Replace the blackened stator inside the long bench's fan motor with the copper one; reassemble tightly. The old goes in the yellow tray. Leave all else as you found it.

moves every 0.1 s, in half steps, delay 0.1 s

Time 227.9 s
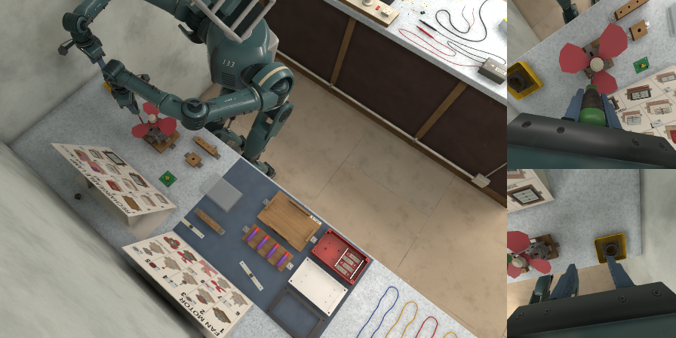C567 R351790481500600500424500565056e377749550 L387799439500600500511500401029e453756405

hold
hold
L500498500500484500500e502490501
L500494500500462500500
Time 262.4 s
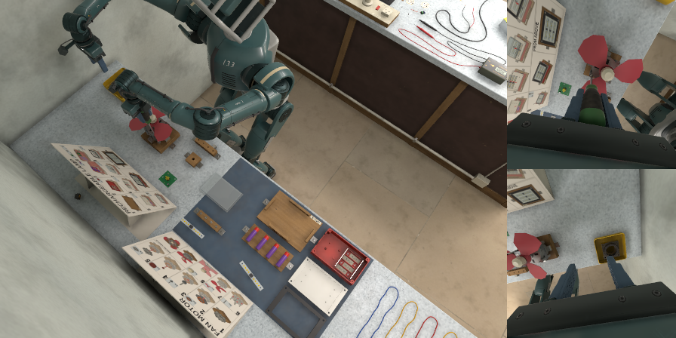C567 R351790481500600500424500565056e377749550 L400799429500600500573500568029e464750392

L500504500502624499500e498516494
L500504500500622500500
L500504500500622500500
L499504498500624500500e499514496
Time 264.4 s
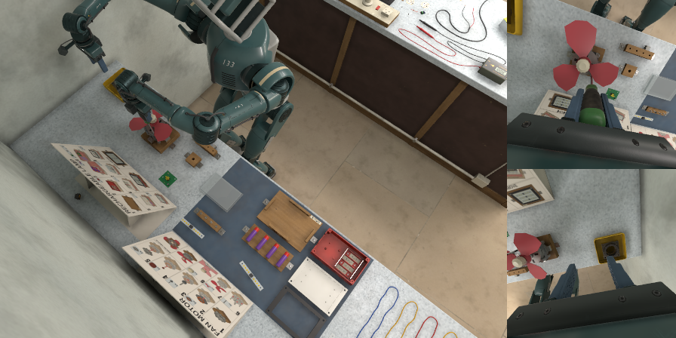C567 R351790481500600500424500565056e377749550 L399798428500600500592500460029e464754391

L500500500500378500500
L500498500498378501500
L500500500500378500500e500482506
L500500500500378500500
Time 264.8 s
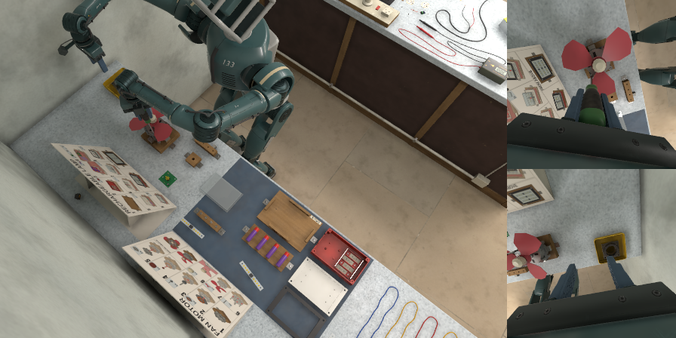C567 R351790481500600500424500565056e377749550 L400798429500600500589501547029e465750392

L499498498500376500500
L500500500500376500500e503482505
L500500500500378500500
L500498500500378500500e504478507
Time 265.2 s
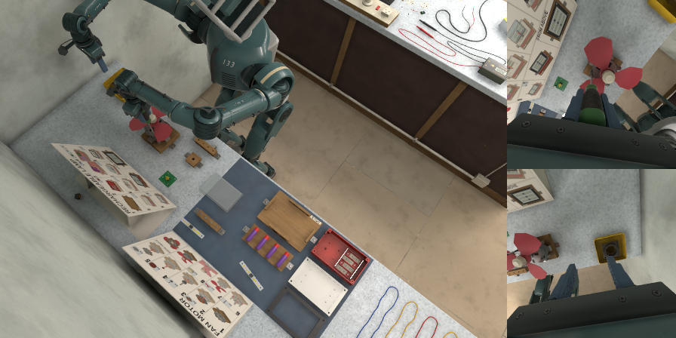C567 R351790481500600500424500565056e377749550 L399798428500600500518500598029e465746393

L499500498500378500500
L499500498500378500500e504476509
L500500500500378500500
L500498500498378501500
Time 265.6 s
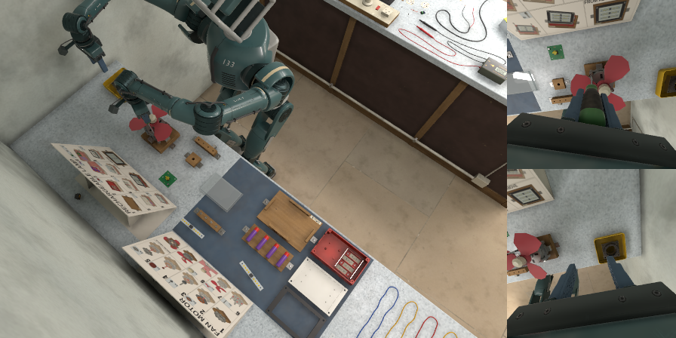C567 R351790481500600500424500565056e377749550 L399799428500600500435500576029e466742394

L502498499498378501500e505476513
L502500499500382500500
L500502500500400500500
L500506500500434500500e502486508
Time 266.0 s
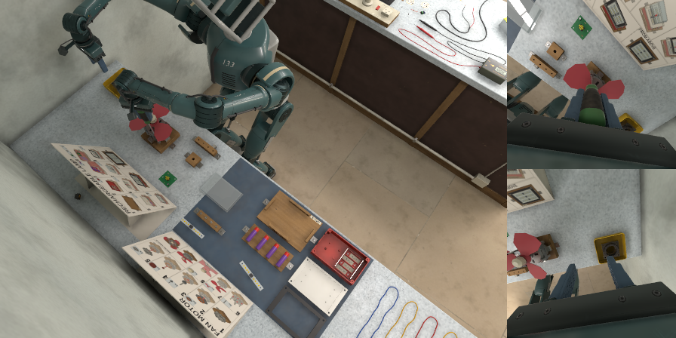C567 R351790481500600500424501565056e377749550 L400799428500600500400500499029e467738397

L500506500500508500500
L500502500501578502500
L500502500500614500500e496522486
L498502501500622500500
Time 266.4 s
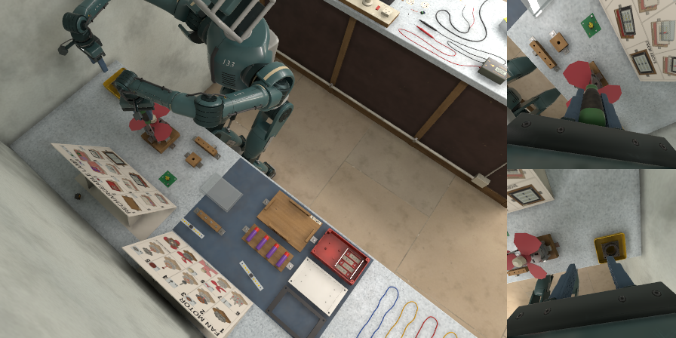C567 R351790481500600500424500565056e377749550 L400799428500600500402500518029e467740395

L498502501500622500500e495524489
L498502499502620499500
L499502498502620499500e497522490
L500502500502620499500
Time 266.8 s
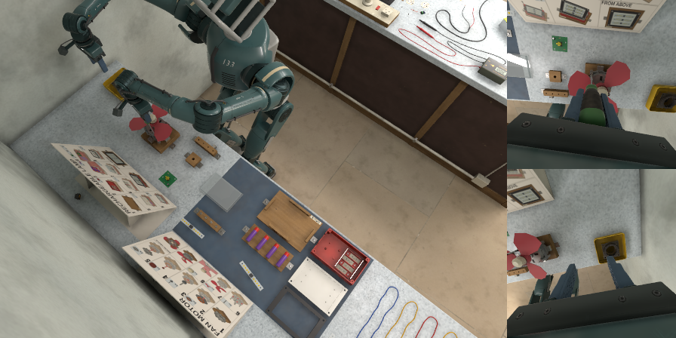C567 R351790481500600500424500565056e377749550 L399799428500600500452500588029e466745393

L500502500500622500500e496520493
L500502500500622500500
L500502500500620500500e497516495
L500502500500620500500
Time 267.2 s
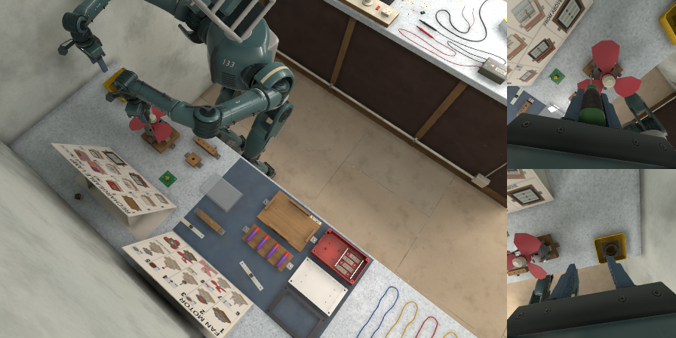C567 R351790481500600500424500565056e377749550 L400799429500600500538500593029e465749392

L500502500500620500500e495516497
L500502500502620499500
L500502500502620499500e497514497
L500502500500620500500
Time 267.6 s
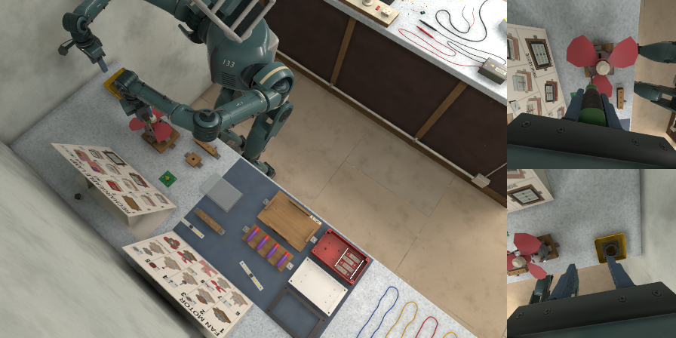C567 R351790481500600500424500565056e377749550 L400799429500600500595500530029e464752391

L500502500500622500500
L500502500500622500500e499514496
L500502500500620500500
L500502500500620500500e499510498
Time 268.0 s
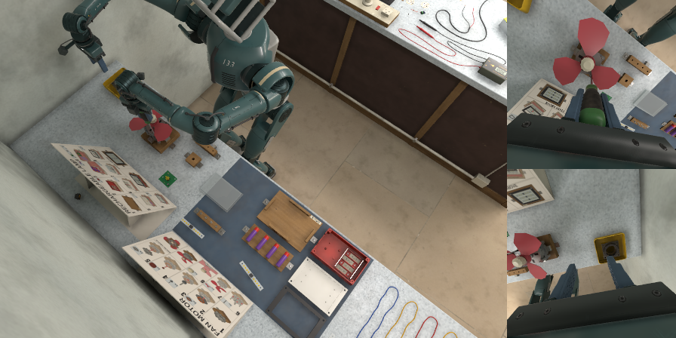C567 R351790481500600500424500565056e377749550 L400799429500600500583500445029e463755391

L499502498502622499500
L499502498502612499500
L500502500501572502500e499504498
L500502500
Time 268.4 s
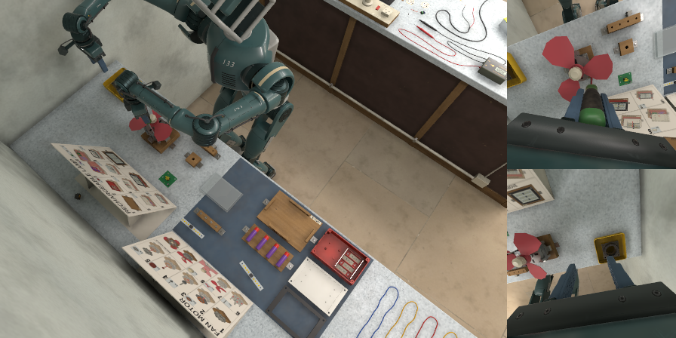C567 R351790481500600500424500565056e377749550 L400799428500600500516500401029e463757390

L500502500500504500500
hold
hold
L500498500500484500500
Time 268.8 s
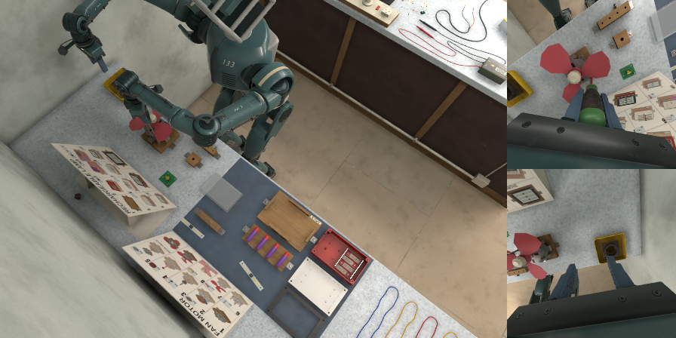C567 R351790481500600500424500565056e377749550 L400799428500600500511500401029e463757390

L500494500500462500500
L498494501500428500500
L498496501498398501500e501486504
L500500500498382501500
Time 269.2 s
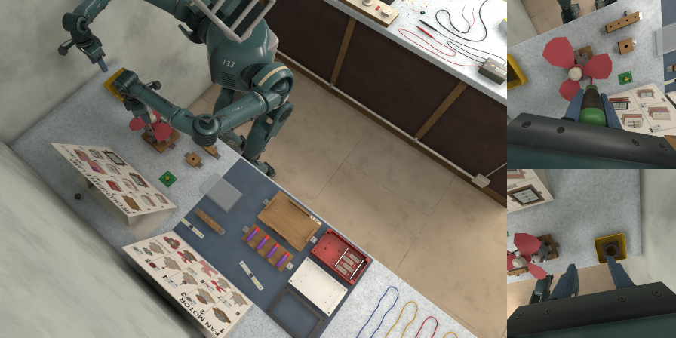C567 R351790481500600500424500565056e377749550 L400799428500600500547500412029e463756391

L500500500500378500500e504484501
L500500500500378500500
L498498501500378500500
L501500502498378501500e503484503
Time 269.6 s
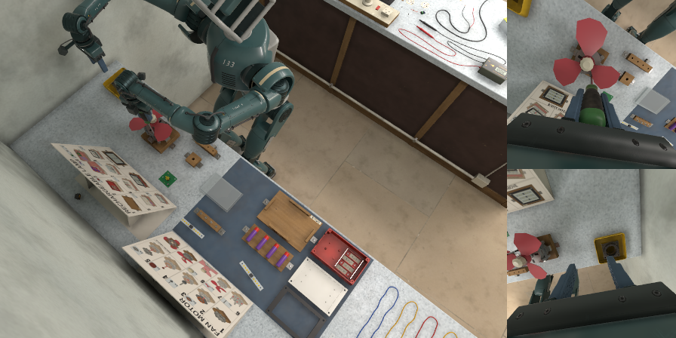C567 R351790481500600500424500565056e377749550 L400799428500600500598500481029e464753391

L500500500498376501500
L500498500500376500500e505478505
L500500500500378500500
L499498498500378500500
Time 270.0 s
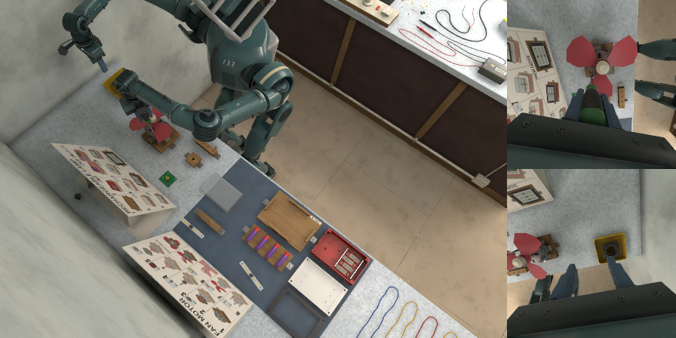C567 R351790481500600500424500565056e377749550 L399799428500600500576500566029e465749392

L500500500500378500500e503482505
L499498498498378501500
L500498500498378501500
L500500500501378502500e504478507
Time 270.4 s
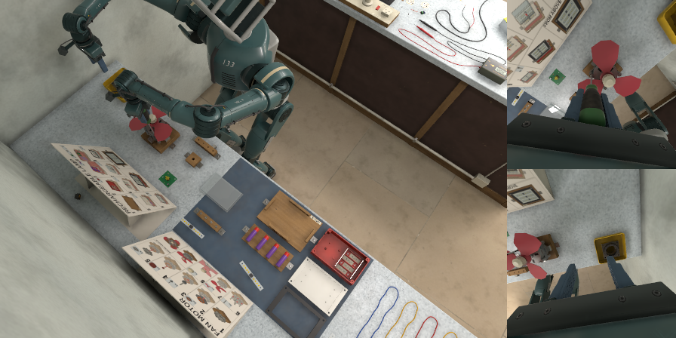C567 R351790481500600500424500565056e377749550 L399799428500600499496501600029e465745393

L500500500501378502500
L502498499500378500500
L502500499500378500500e505476511
L499500498500378500500
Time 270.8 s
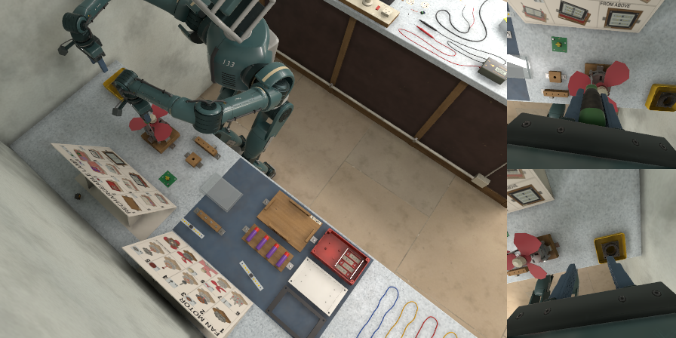C567 R351790481500600500424500565056e377749550 L400799428500600500420500559029e467741395

L500500500500382500500
L500504500500400500500e503480512
L500506500498432501500
L500506500498508501500
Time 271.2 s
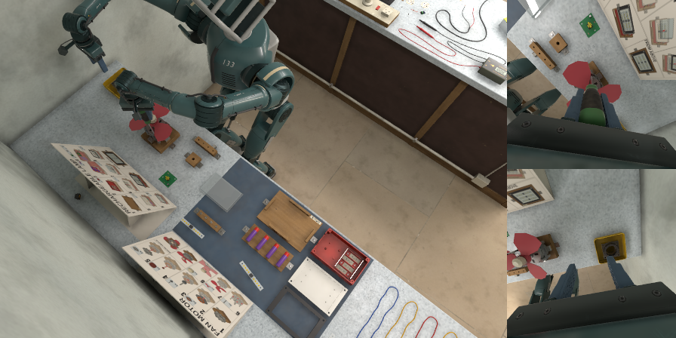C567 R351790481500600500424500565056e377749550 L400799428500600500401500486029e467736397

L500504500500580500500
L499504498502614499500e496524485
L499504498502622499500
L498504501500622500500
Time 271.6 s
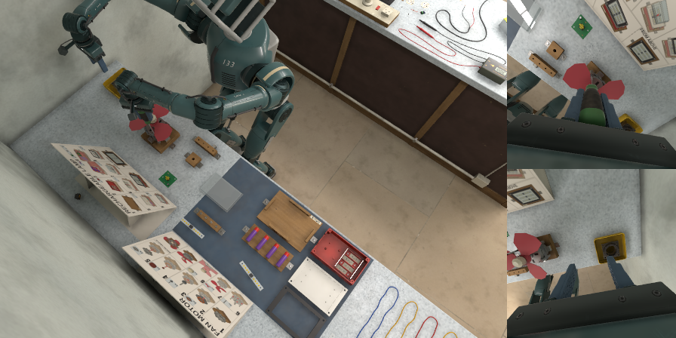C567 R351790481500600500424500565056e377749550 L400799428500600500408500539029e466741395

L498504501500624500500e496524491
L498504499502624499500
L499504498502624499500e497522490
L500504500502622499500
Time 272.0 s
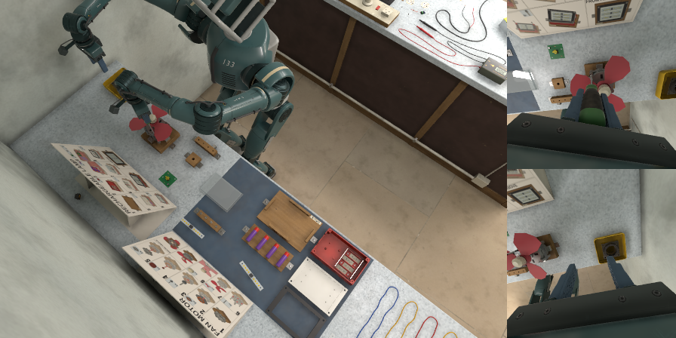C567 R351790481500600500424500565056e377749550 L399799429500600500472500596029e465745393

L500504500501622502500
L500504500500622500500e498520492
L500504500502624499500
L500504500502624499500e498516494
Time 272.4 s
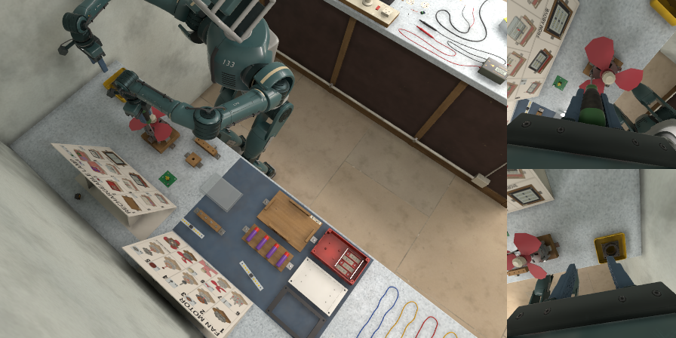C567 R351790481500600500424500565056e377749550 L400799429500600500556500583029e464750392

L500504500502624499500
L500504500500622500500
L500504500500622500500e497516497
L500504500502624499500
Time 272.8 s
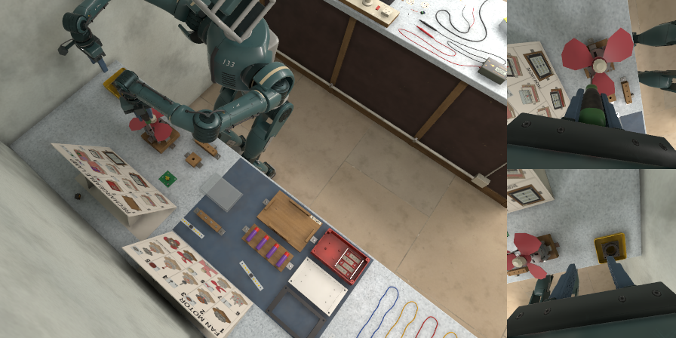C567 R351790481500600500424500565056e377749550 L400799429500600500600500509029e464753391

L499504498502624499500e499514496
L499504498502622499500
L500504500500622500500
L500504500501624502500e499512496
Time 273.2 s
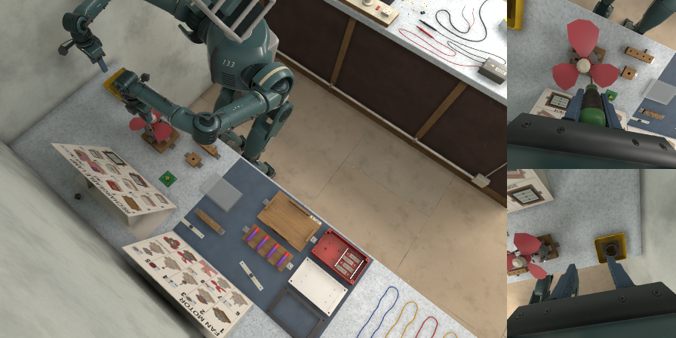C567 R351790481500600500424500565056e377749550 L400799429500600500570500429029e463756391

L499504498500616500500
L499502498502574499500
hold
hold
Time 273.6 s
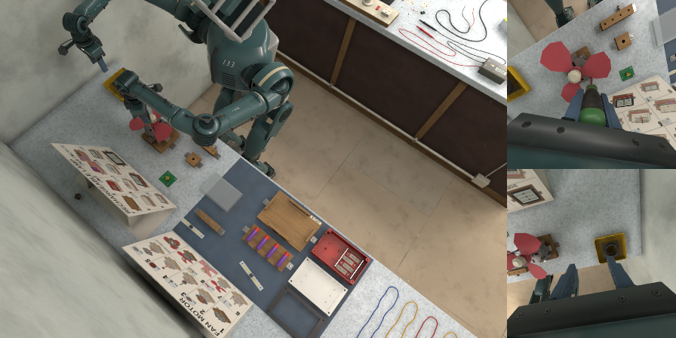C567 R351790481500600500424500565056e377749550 L400799428500600500512500401029e463757390

hold
L500498500500486500500
L500494500500466500500
L500494500500430500500e502486501
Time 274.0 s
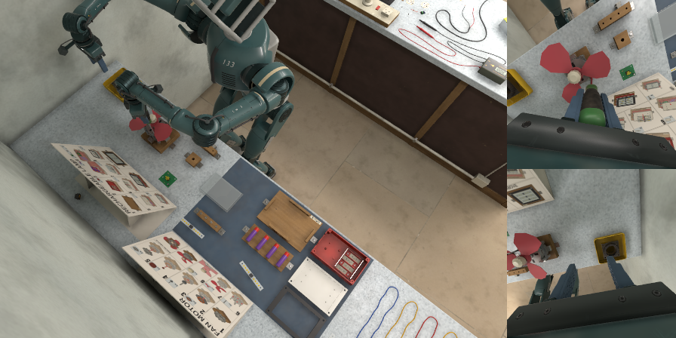C567 R351790481500600500424500565056e377749550 L400799428500600500519500402029e463757390

L500496500498396501500
L500500500498380501500
L499500502500378500500e501486504
L498500501500378500500
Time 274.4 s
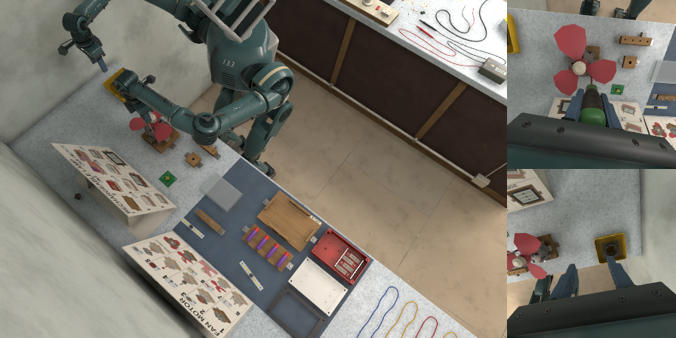C567 R351790481500600500424500565056e377749550 L400799429500600500581500441029e464754391

L500498500498378501500
L500500500498378501500e503484503
L500500500500378500500
L500498500500378500500e505482503
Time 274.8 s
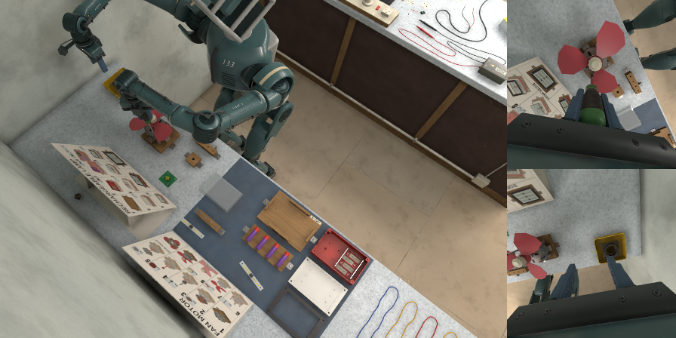C567 R351790481500600500424500565056e377749550 L399799429500600500597500526029e464751391

L500500500500378500500
L498498501498378501500e504480507
L500500500500378500500
L499500498500378500500e505480505
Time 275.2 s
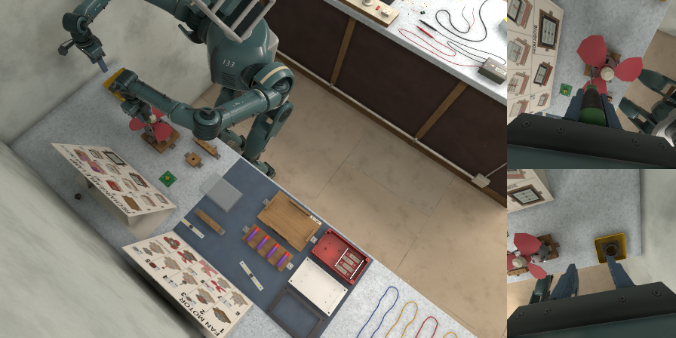C567 R351790481500600500424500565056e377749550 L399799429500600500540500592029e465748392

L499500498500378500500
L500498500498378501500e506478507
L500498500498378501500
L502500499500378500500e506476509
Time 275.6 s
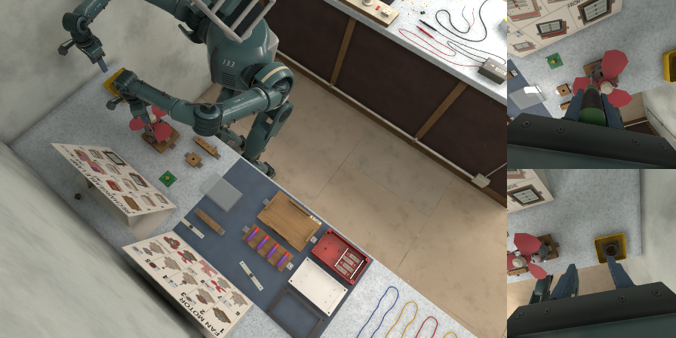C567 R351790481500600500424500565056e377749550 L399799428500600500453500589029e466743394

L499500498501378502500
L502500499500378500500
L502500499500380500500e505476513
L500502500498400501500
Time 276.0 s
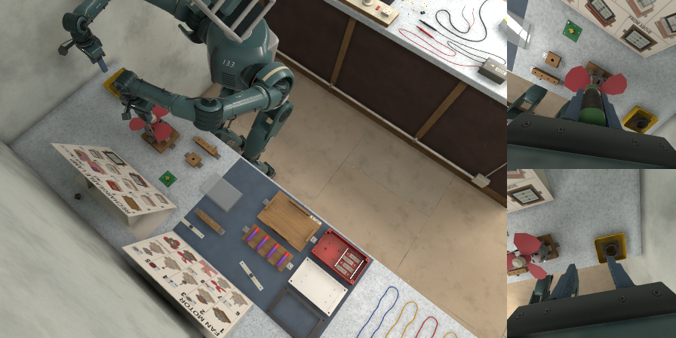C567 R351790481500600500424500565056e377749550 L400799428500600500402500519029e467738396

L500506500498434501500
L500506500500508500500
L499504498500578500500e497516490
L500504500500614500500
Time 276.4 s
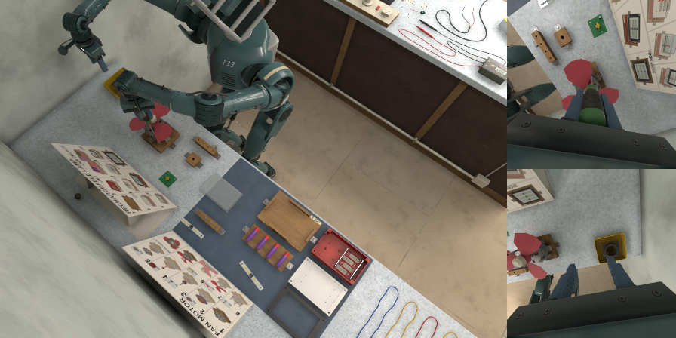C567 R351790481500600500424500565056e377749550 L400799428500600500400500497029e467739396

L498504501500622500500e496524486
L498504499502624499500
L498504499502624499500e495522489
L500504500502624499500
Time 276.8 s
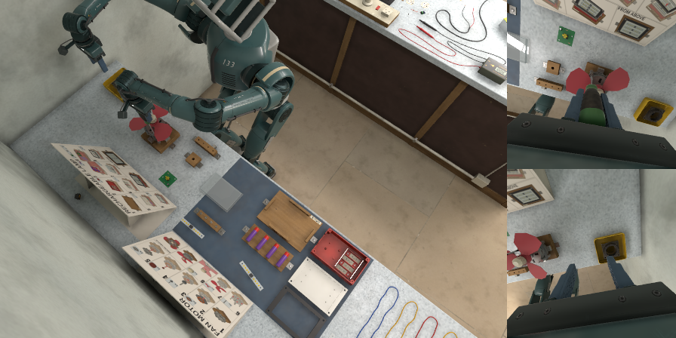C567 R351790481500600500424500565056e377749550 L400799428500600500433500574029e466743394

L500504500500624500500
L500504500500624500500e498522492
L499504498502622499500
L499504498502622499500e498518492
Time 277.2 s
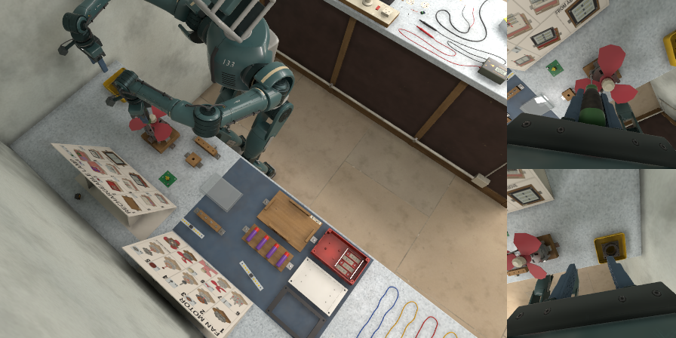C567 R351790481500600500424500565056e377749550 L400800429500600500515500599029e465748392

L500504500502624499500
L500504500500624500500
L500504500500624500500e495518497
L500504500500624500500
